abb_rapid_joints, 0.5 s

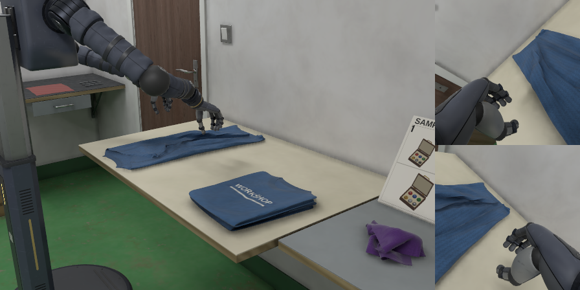R joints 38 42 -67 89 18 -45 55, 580 -210 929, 10 1 -100, 99 13 10, 36, tips 15 21 124, 21 72 126, 4 72 125, -12 73 122, -28 75 109. L joints 45 38 -77 88 17 -47 62, 583 164 931, 9 -1 -100, -98 15 -10, 36, tips 15 -22 124, 21 -72 126, 4 -72 126, -13 -73 122, -27 -75 109. Torso joints 899. Base. Camera -463 -1734 1489, 55 77 -32, 81 -59 -2
T_ROB_R: MoveAbsJ [38.0,42.1,-66.6,88.8,18.2,-44.7,54.7], vmax, fine, tool0;
T_ROB_R: g_MoveTo 35.8;
T_ROB_R: Set_thumb [14.7,21.5,124.3];
T_ROB_R: Set_index [20.8,72.3,125.6];
T_ROB_R: Set_middle [4.1,72.4,125.4];
T_ROB_R: Set_ring [-12.3,72.7,121.5];
T_ROB_R: Set_little [-27.8,75.0,109.0];
T_ROB_L: MoveAbsJ [45.1,38.2,-76.6,88.0,17.0,-46.6,62.4], vmax, fine, tool0;
T_ROB_L: g_MoveTo 35.7;
T_ROB_L: Set_thumb [15.0,-21.7,124.2];
T_ROB_L: Set_index [20.6,-72.4,125.8];
T_ROB_L: Set_middle [4.3,-72.5,125.6];
T_ROB_L: Set_ring [-12.6,-73.1,121.6];
T_ROB_L: Set_little [-27.4,-74.6,109.4];
Set_torso [899.3];
Set_base [0.0,0.0,0.0];

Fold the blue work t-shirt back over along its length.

T_ROB_R: MoveAbsJ [37.9,42.3,-66.5,89.2,18.0,-44.8,54.9], vmax, fine, tool0;
T_ROB_R: g_MoveTo 36.3;
T_ROB_R: Set_thumb [14.9,20.8,124.3];
T_ROB_R: Set_index [20.9,72.9,125.6];
T_ROB_R: Set_middle [4.1,72.9,125.5];
T_ROB_R: Set_ring [-12.2,72.7,121.5];
T_ROB_R: Set_little [-27.8,75.2,109.0];
T_ROB_L: MoveAbsJ [45.0,38.4,-76.5,88.5,16.7,-46.9,62.6], vmax, fine, tool0;
T_ROB_L: g_MoveTo 36.4;
T_ROB_L: Set_thumb [15.2,-21.1,125.1];
T_ROB_L: Set_index [20.7,-72.3,125.8];
T_ROB_L: Set_middle [4.7,-73.2,125.5];
T_ROB_L: Set_ring [-12.1,-72.6,121.6];
T_ROB_L: Set_little [-27.3,-74.7,109.4];
Set_base [90.1,-1.0,-1.5];
